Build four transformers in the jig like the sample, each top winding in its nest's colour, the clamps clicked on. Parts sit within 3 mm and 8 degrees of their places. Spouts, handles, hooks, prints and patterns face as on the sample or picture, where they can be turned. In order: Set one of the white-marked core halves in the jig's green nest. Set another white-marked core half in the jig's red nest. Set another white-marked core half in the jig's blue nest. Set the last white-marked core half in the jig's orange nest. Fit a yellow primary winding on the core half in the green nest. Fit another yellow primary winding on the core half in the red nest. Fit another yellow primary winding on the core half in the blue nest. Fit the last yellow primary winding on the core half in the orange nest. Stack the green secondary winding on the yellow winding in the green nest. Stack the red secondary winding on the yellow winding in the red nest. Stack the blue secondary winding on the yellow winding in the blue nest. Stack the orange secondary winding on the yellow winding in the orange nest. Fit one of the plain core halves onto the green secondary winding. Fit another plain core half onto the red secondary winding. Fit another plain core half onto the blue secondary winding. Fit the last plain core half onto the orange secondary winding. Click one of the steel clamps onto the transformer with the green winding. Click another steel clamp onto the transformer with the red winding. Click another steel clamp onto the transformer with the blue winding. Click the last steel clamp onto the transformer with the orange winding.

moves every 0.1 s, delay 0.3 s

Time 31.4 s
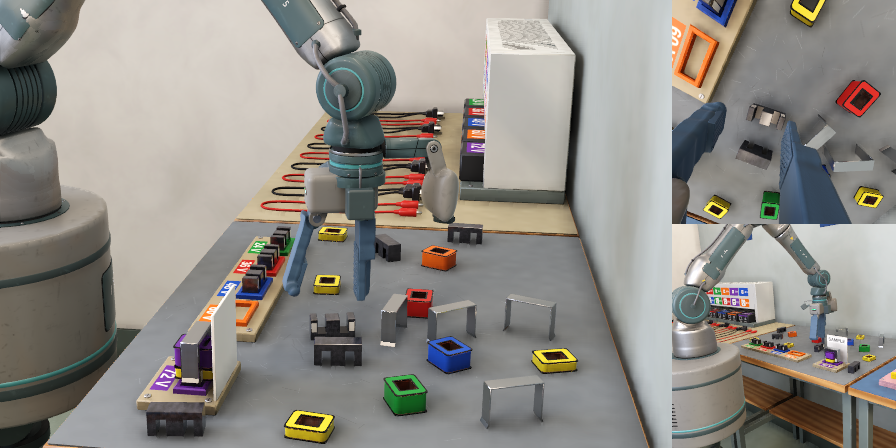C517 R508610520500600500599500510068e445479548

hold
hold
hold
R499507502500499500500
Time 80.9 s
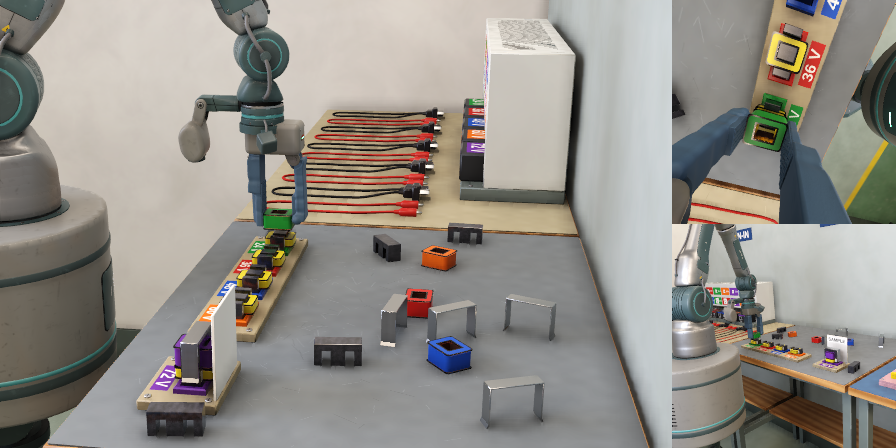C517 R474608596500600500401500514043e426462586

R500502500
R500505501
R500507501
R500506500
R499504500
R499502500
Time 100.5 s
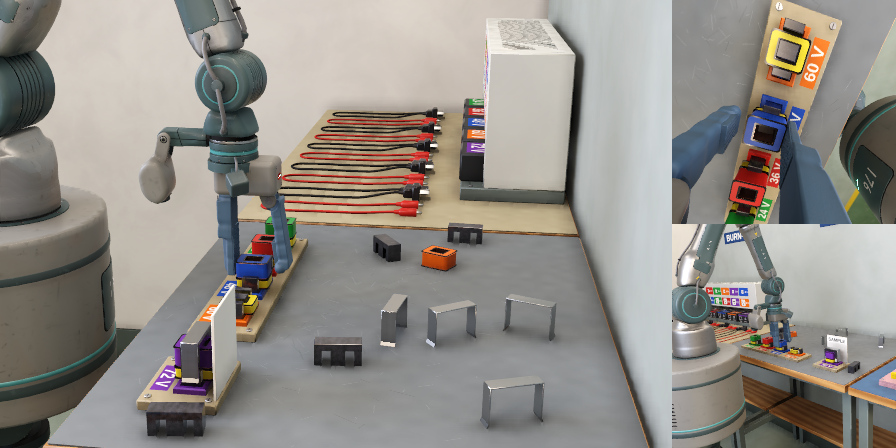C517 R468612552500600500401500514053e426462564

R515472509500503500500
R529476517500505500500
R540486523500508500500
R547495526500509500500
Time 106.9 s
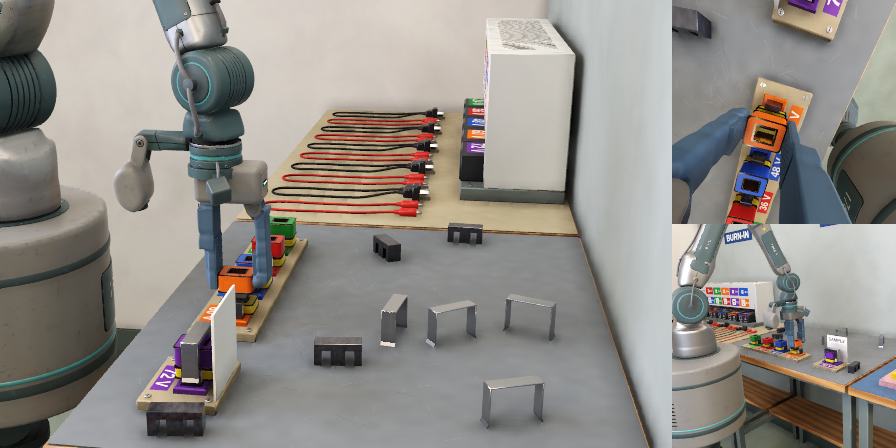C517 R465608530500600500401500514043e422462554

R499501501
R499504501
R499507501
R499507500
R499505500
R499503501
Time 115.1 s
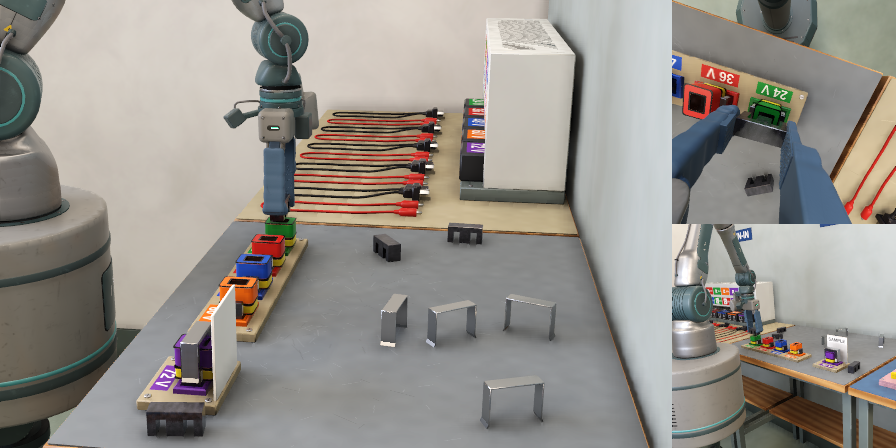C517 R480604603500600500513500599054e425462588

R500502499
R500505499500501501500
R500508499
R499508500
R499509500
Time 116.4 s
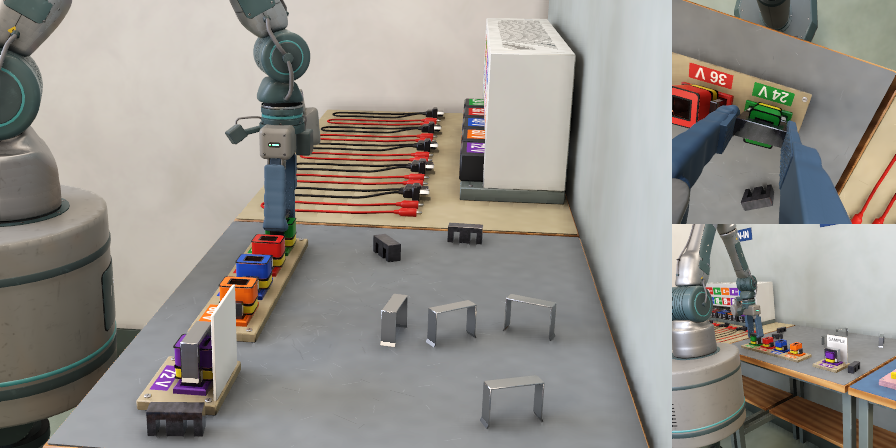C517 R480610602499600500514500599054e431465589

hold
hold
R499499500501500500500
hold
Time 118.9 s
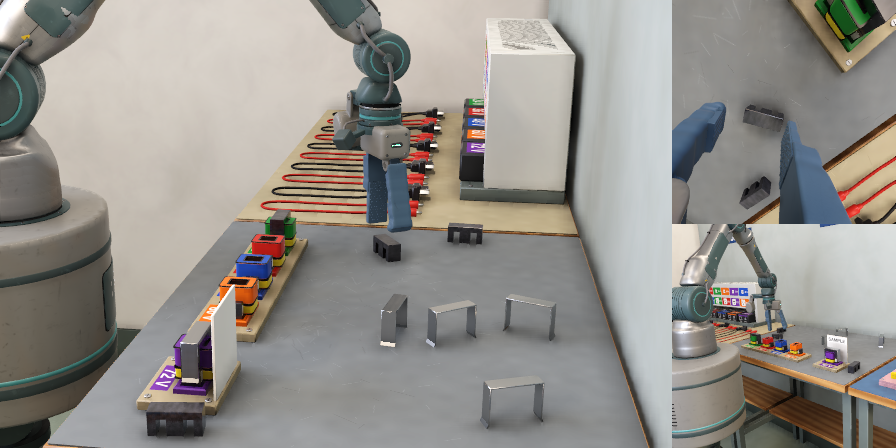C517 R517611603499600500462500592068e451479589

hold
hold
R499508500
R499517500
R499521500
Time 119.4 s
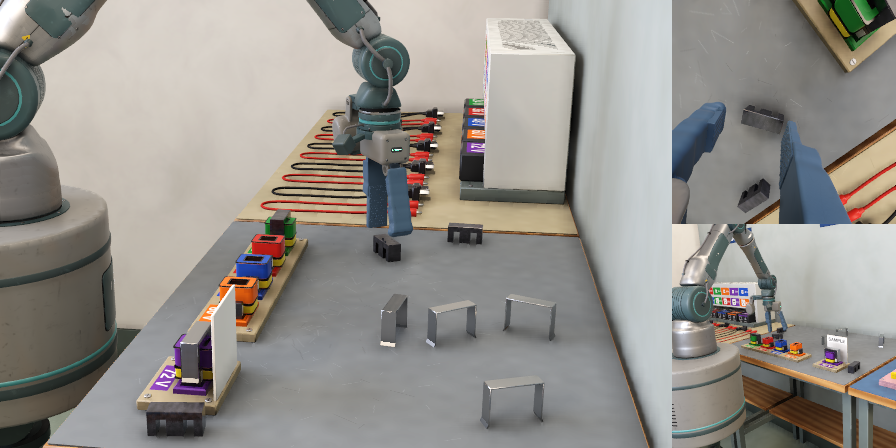C517 R517612603500600500461500592068e451479589

R499517500500501500489
R499509499
R499503498
hold
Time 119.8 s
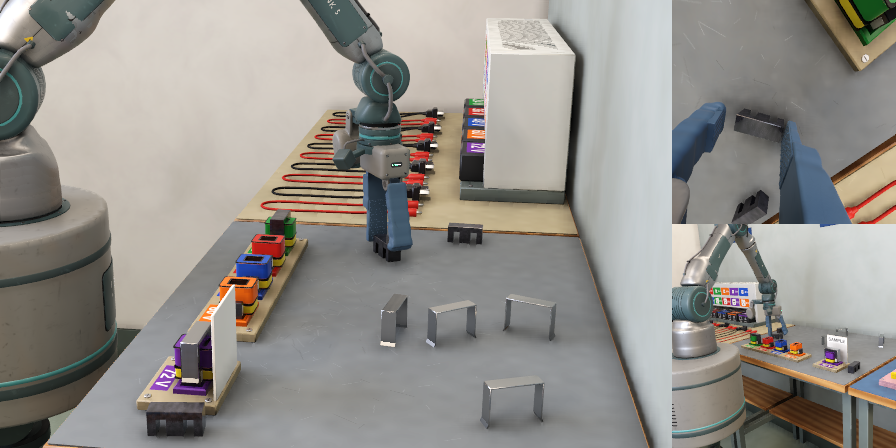C517 R517619603500600500462500592068e455483590

hold
R500498499500500499473
hold
R499499500
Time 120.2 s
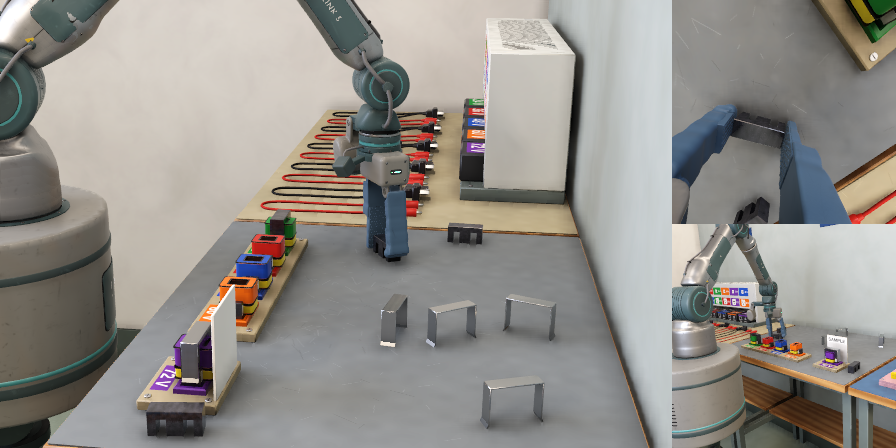C517 R517620602500600500462500593057e455484590

hold
R499497500
R499490500
R498480499
R492466496500505500500
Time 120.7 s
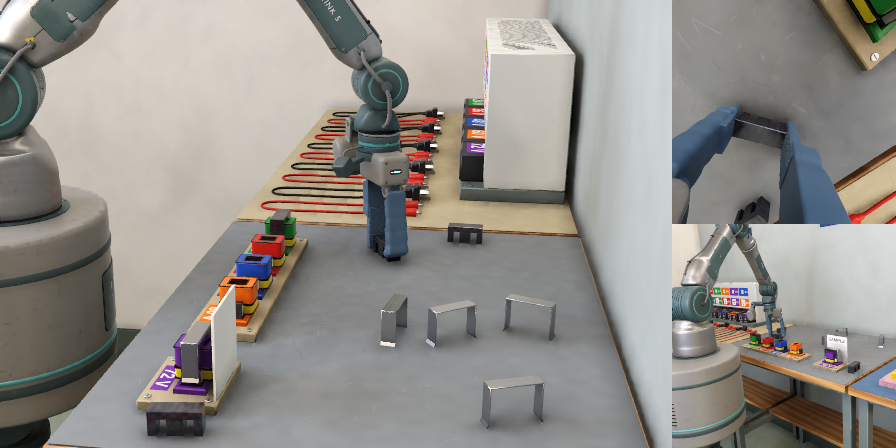C517 R517620602500600500462500593054e455484590

R484457492500511500500
R471459485500515500500
R459470479500516501500
R451484474500517501500
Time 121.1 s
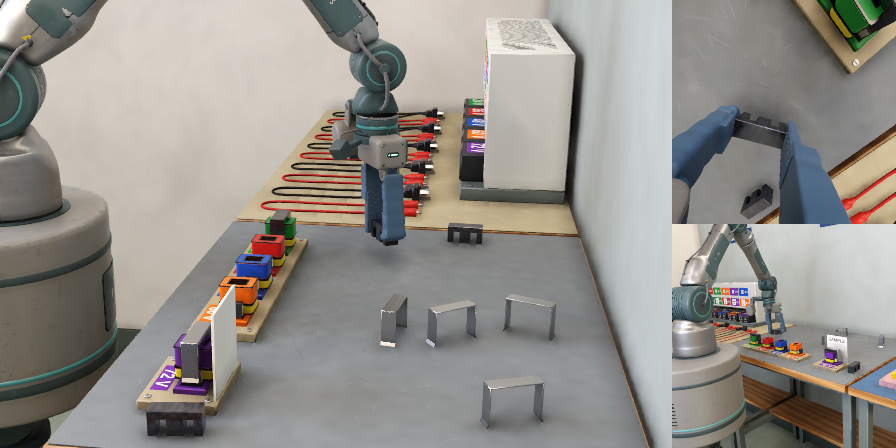C517 R515609601501600500469500595054e448476588

R449492473499517501500
R449498473499516501500
R451500475500515501500
R457502478500514500500
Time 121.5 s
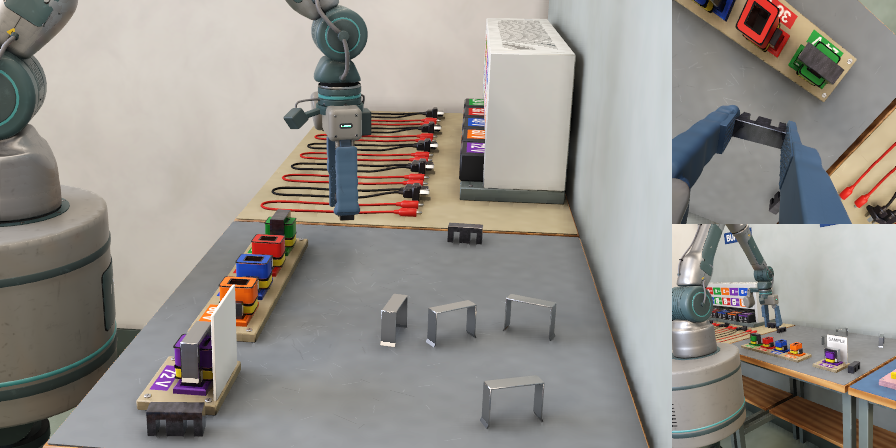C517 R498601591501600500491500600054e433466582

R465503482499511500500
R477505488499507500500
R487506494
R494503497500501501500
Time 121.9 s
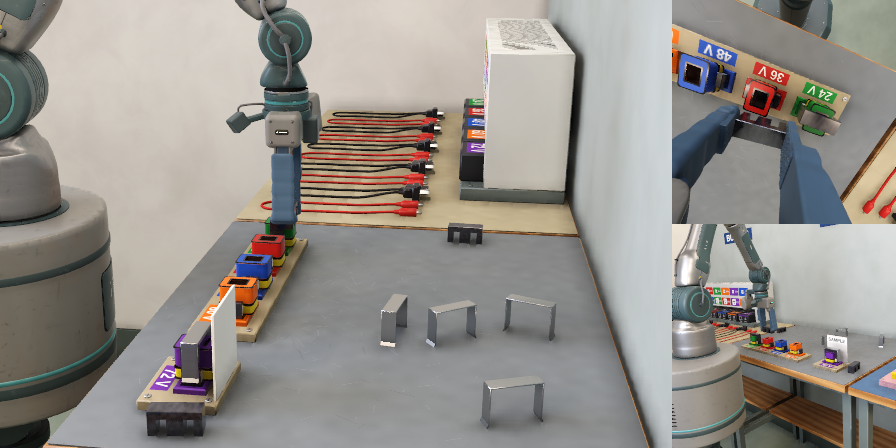C517 R482601583501600501509499600054e425461579

hold
hold
R499499501
hold
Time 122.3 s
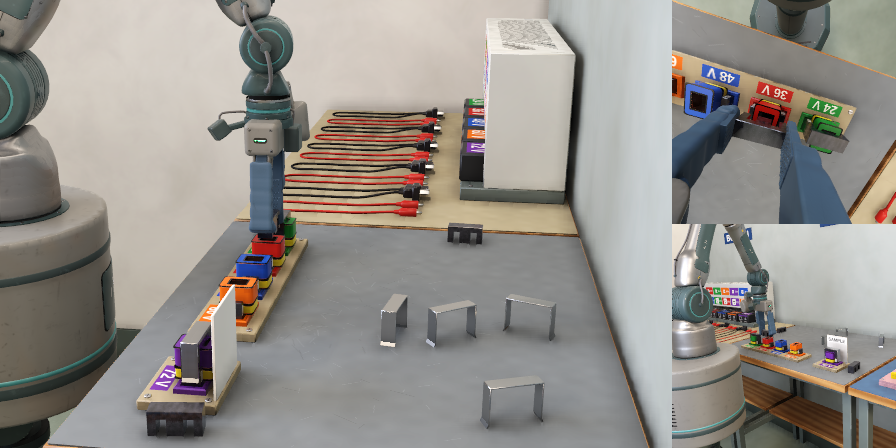C517 R477603580500600500513500599054e423460578

hold
hold
hold
hold
hold
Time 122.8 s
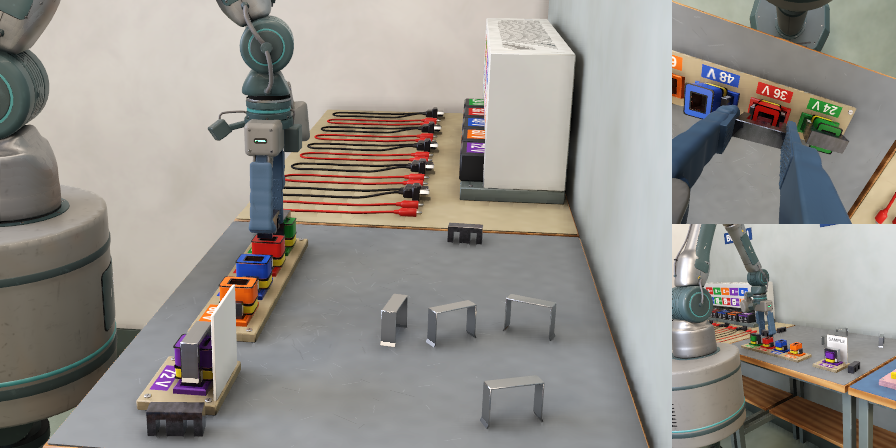C517 R477604580500600500513500599054e423460578

R499501500
R499505500500501499500
R499508500
R499510500
R499510500
R499509500
R499506500
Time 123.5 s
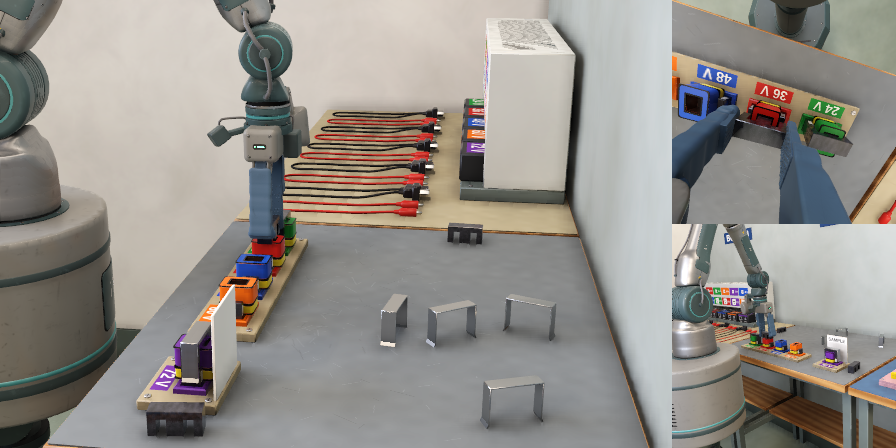C517 R477607580500600500514500599054e426462578

R499503500
hold
hold
R499500500500500500510
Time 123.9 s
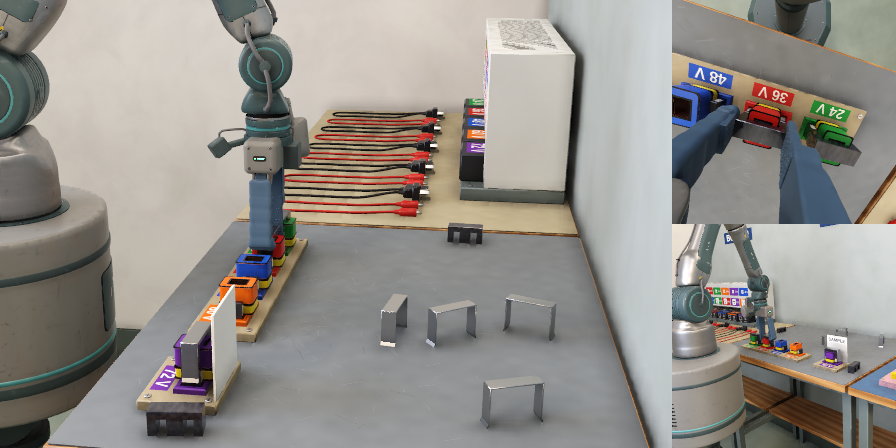C517 R477610580500600500514500599054e429463578

hold
hold
hold
R499498500
R499497501
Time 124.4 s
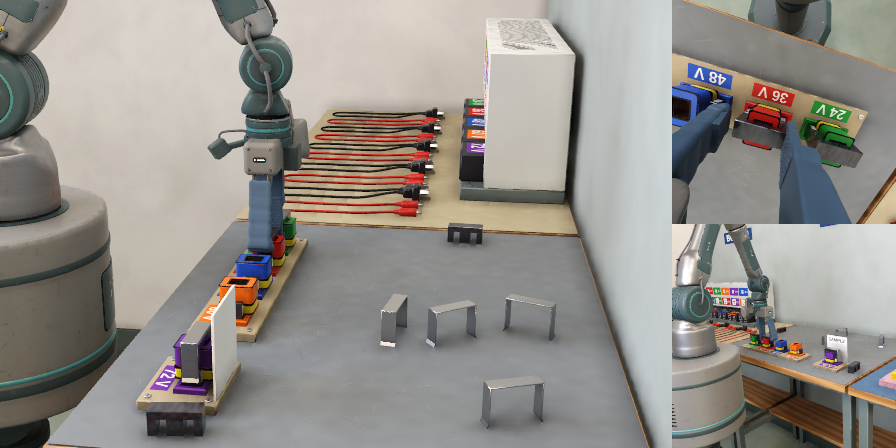C517 R477610580500600500514500599064e429463578

R499495502
R499488502
R501480502500498500504
R509474505500492500500
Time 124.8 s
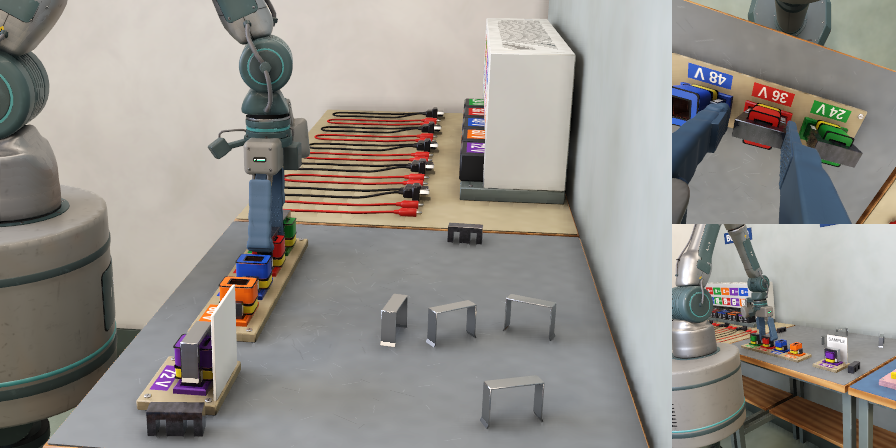C517 R477610580500600500514500599064e429463578

R519475510500486500500
R529483515500482500500
R533493518500480500500
R535499519500480500500
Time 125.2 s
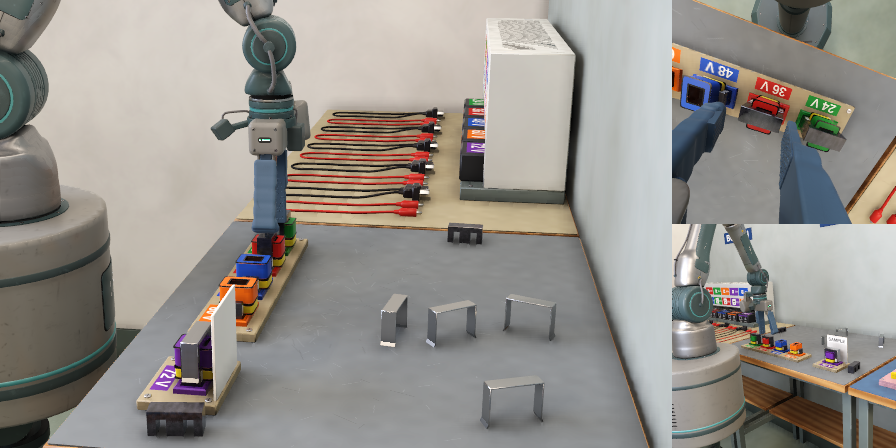C517 R480602582500600500507500600068e424461578

R535499518500480500500
R534498518500480500500
R534499518500480500500
R534499518500480499500
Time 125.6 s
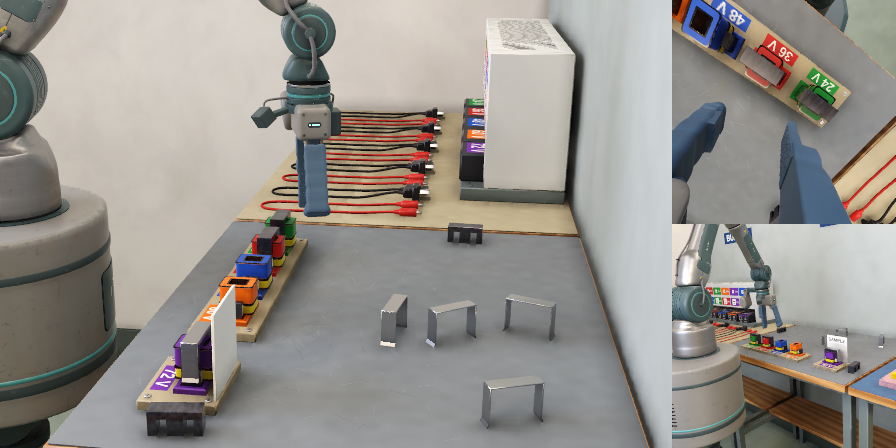C517 R495600590500600500477500597068e431464582

R535499518500480499500
R535498518500479499500
R535499518500479500500
R535499518500480499500
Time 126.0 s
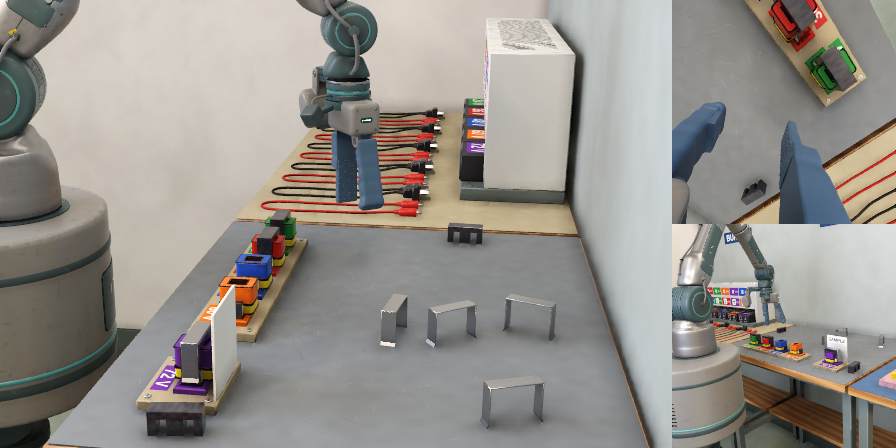C517 R507599596500600500454500589068e438468585

R534499518500480499500
R534498518500480499500
R534498518500480500500
R535499517500480500500
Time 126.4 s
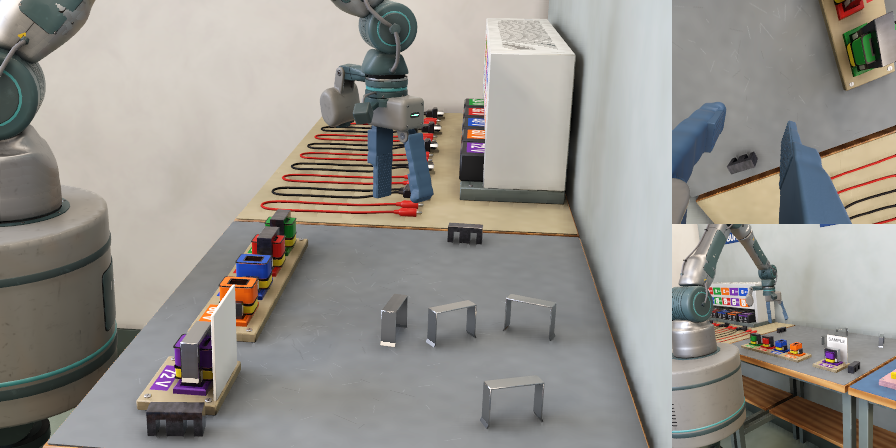C517 R521600604500600500430500572068e446475588

R534501517500480499500
R531508516500480499500
R525516514500481499500
R517523509500483499500
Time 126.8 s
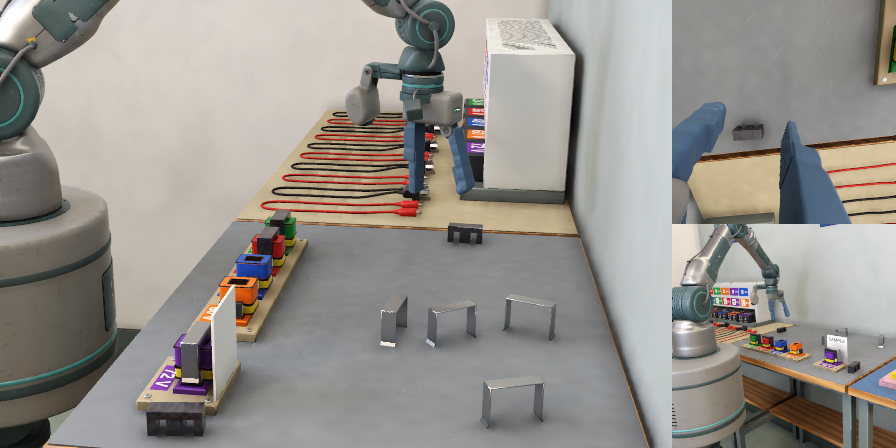C517 R537600612499600500411500546068e457486593

R509524504500487499500
R502519501500492499500
R500513500500496499500
R499506500
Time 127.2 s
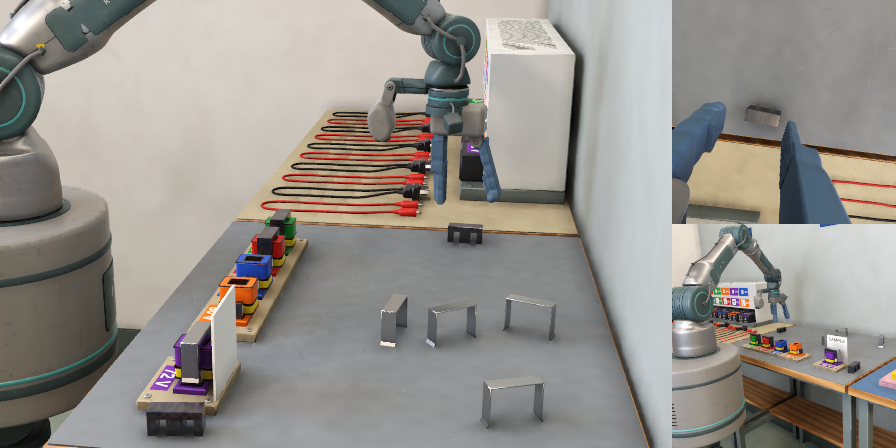C517 R545608616500600500403500524068e464496596

hold
R499499500500500500500
hold
hold
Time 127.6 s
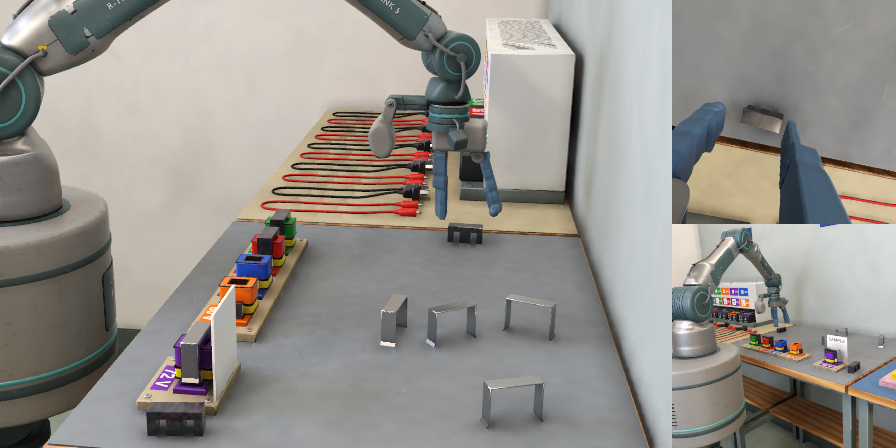C517 R545612616500600500402500520068e465498597

hold
hold
R499498499
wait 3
R500509499
R501518499
R501522499
R500515499500500500490
R500508499
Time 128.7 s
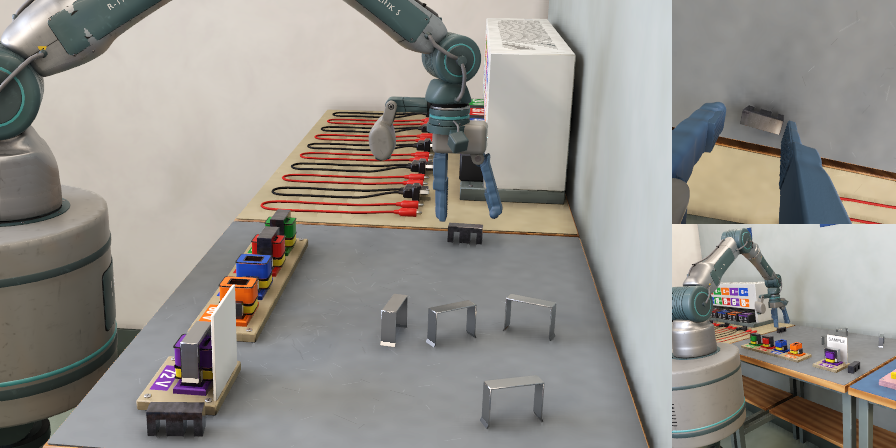C517 R545614616500600500402500520068e466498597

R501502499
hold
hold
R499499500500500500472
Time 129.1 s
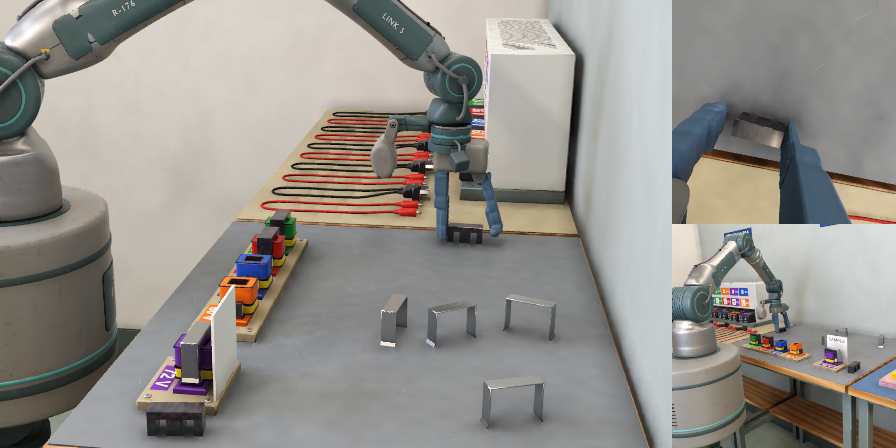C517 R546620616500600499402500520058e468503597

hold
hold
hold
R499498500
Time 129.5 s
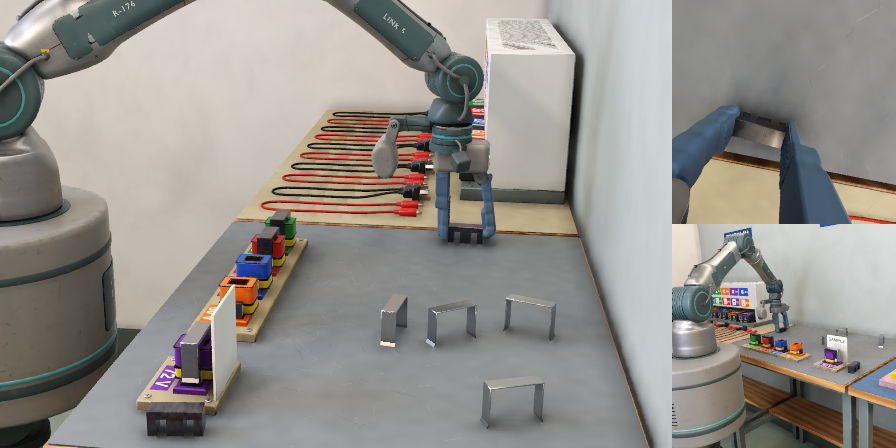C517 R546620616500600499402500520054e468503597

R499490500
R498480499501501500500
R493466496501507499500
R487459491500514499500
R478462484500519500500
R472472478500520501500
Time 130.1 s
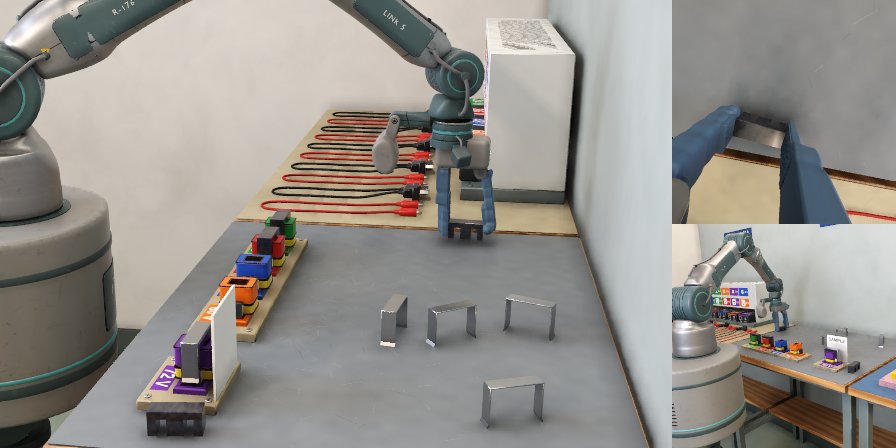C517 R546617616500600500402500521054e467501597

R467483474500520501500
R464488473500520500500
R463493472500520500500
R463496472500520500500
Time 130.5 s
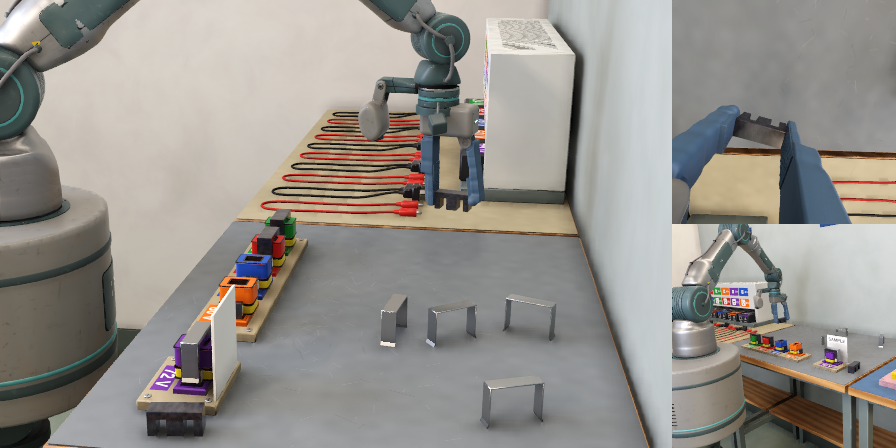C517 R539604610500600500409500542054e459488592

R463499471500520501500
R463499472500520501500
R463498472500521501500
R463498472500521500500
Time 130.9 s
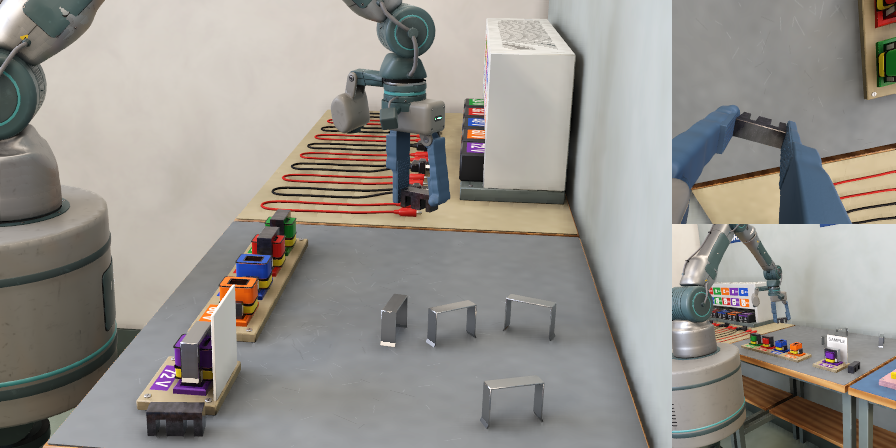C517 R523601597501600500427500568054e447476585

R463498472500520500500
R463499472500520500500
R463498472499520501500
R463499472499520501500
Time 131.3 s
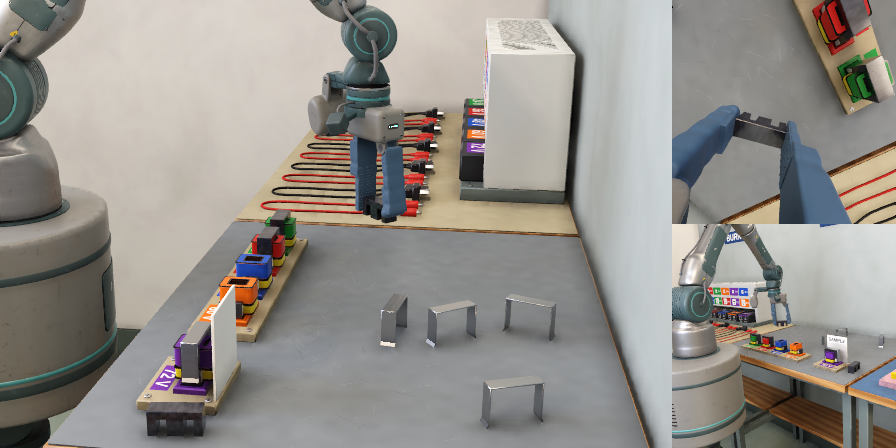C517 R509601586501600501450500587054e439469579

R463498472499520500500
R463499472500520500500
R463499472500520500500
R464500473500519500500
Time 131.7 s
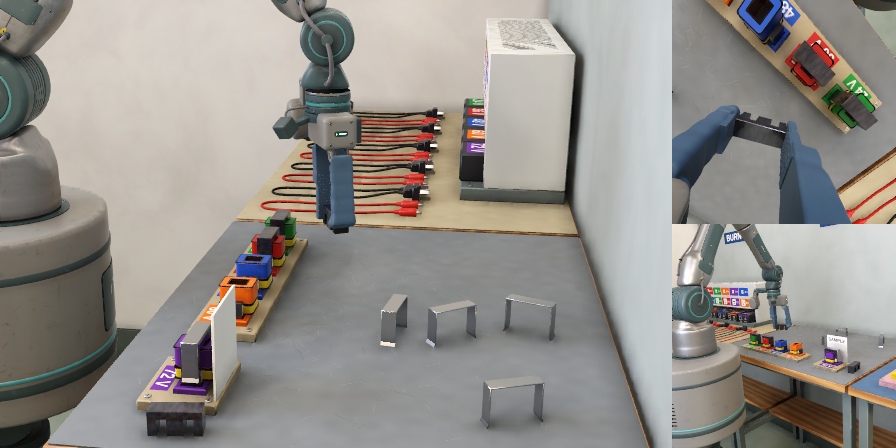C517 R495601574500600500476500597054e430464574

R468502476499517501500
R473503480499513501500
R482505487499508501500
R489505492500504500500
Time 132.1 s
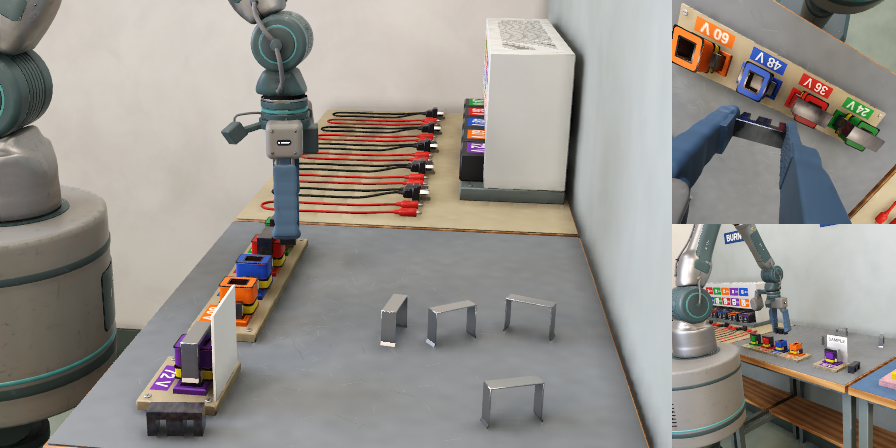C517 R481601563501600501503499600054e422460570

R494503497
hold
R499498501499500500500
hold
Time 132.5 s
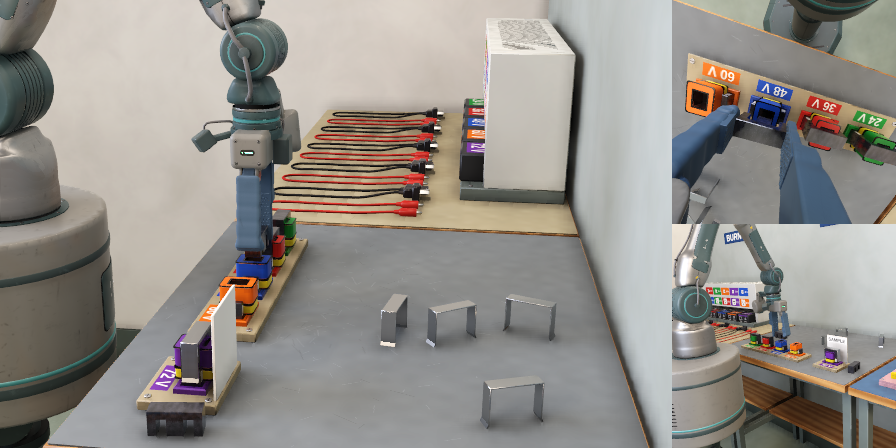C517 R475603558500600500513500599054e422460568

hold
R499499500
hold
hold
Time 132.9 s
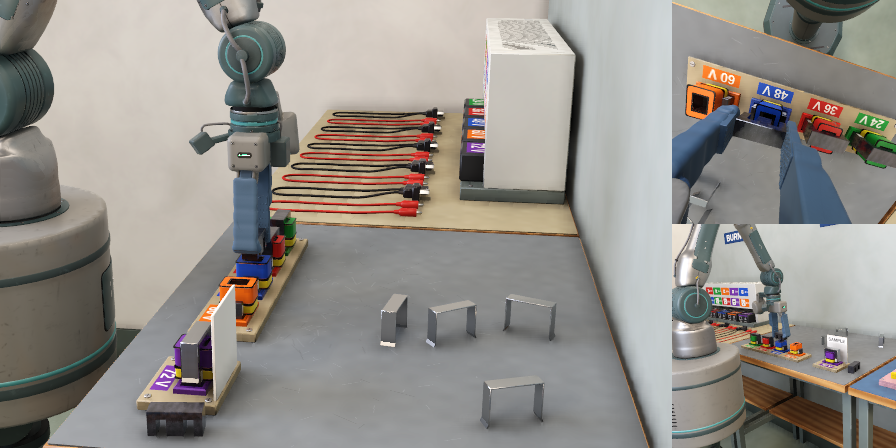C517 R474603558500600500514500599054e422460568

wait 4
R499501501
R498505502
R498508502
R498509501
R499509500
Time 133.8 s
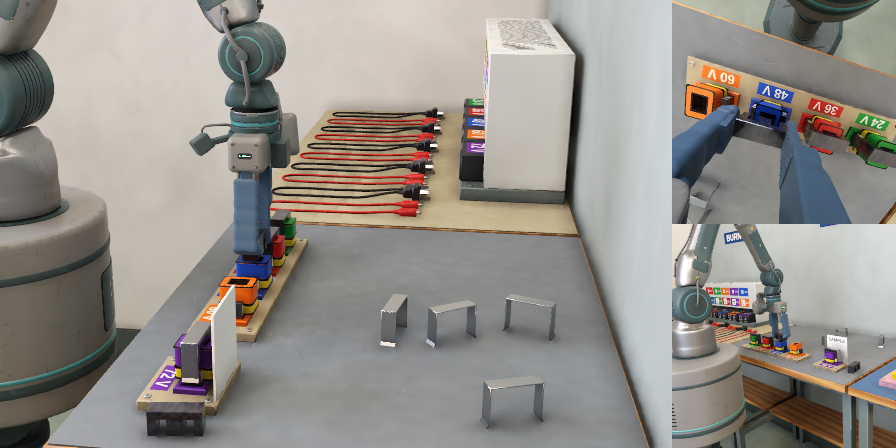C517 R474605558500600500514500599054e423460568

R499508500
R499506500
R499503501
R499501501
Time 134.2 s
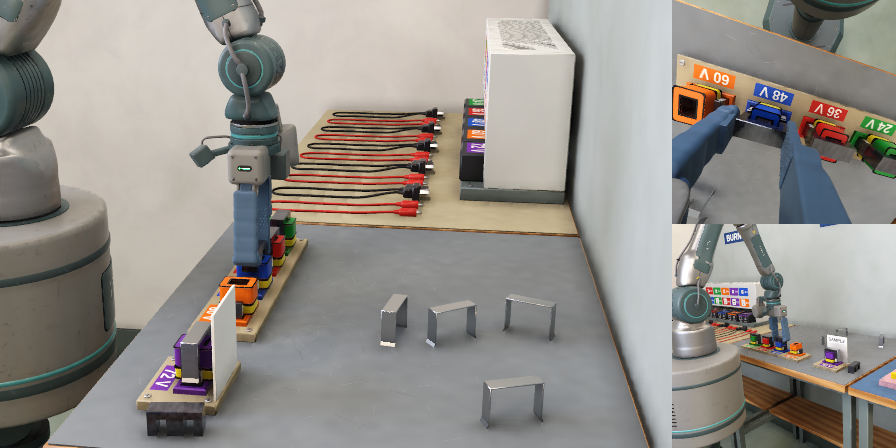C517 R474609558500600500514500599054e426462567

hold
hold
R499500500500500500510
hold
